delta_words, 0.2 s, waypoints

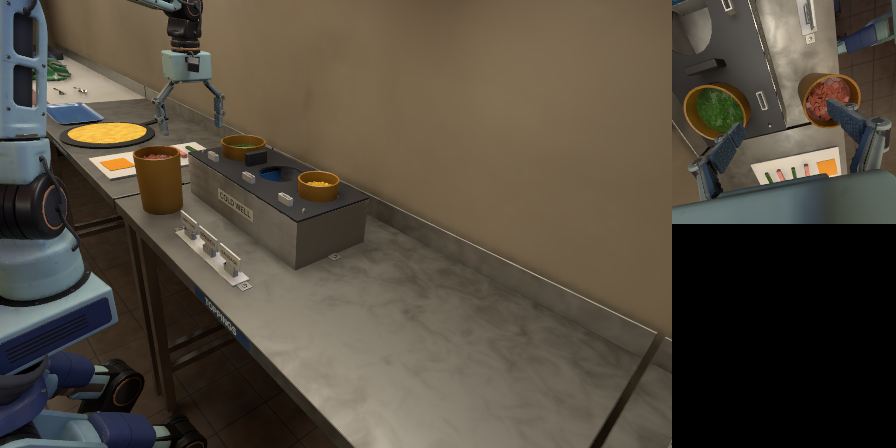R -335 314 1045, 0 100 1, -74 0 -68, 131. Base. Camera 509, 4 47 88, 100 -8 0

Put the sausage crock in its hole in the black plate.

R left 40 down 9 near 26 close 3 B500500500
